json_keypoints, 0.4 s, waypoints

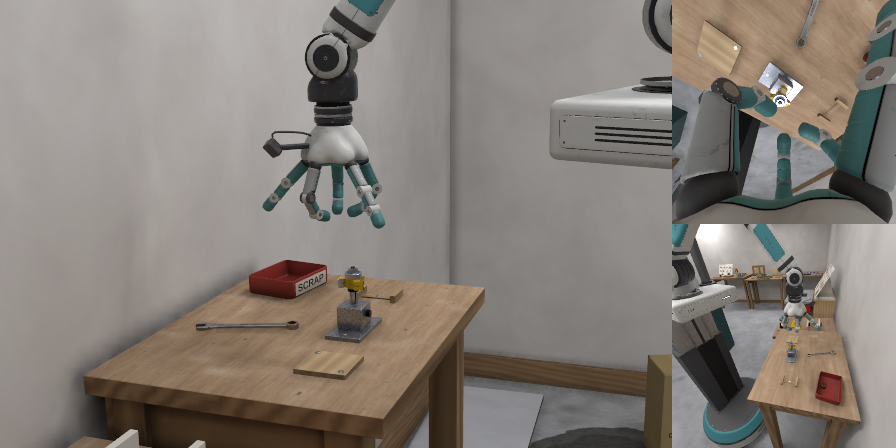R 519 230 189, 0 0 -100, -1 -100 0, 37, tips 0 -26 132, 113 -36 129, 15 21 132, -15 21 132, -113 -37 129. Base. Camera -380 1311 498, 62 -75 -22, -77 -64 -2
{"arm": {"points": [519.6, 230.0, 308.9, 519.5, 258.0, 188.8, 519.1, 201.5, 188.9], "thumb": [0.0, -26.5, 132.4], "index": [112.5, -36.4, 129.4], "middle": [15.3, 21.4, 132.1], "ring": [-15.4, 21.0, 132.5], "little": [-112.6, -36.6, 129.2]}, "base": [0.0, 0.0, 0.000]}

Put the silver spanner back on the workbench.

{"done": true}
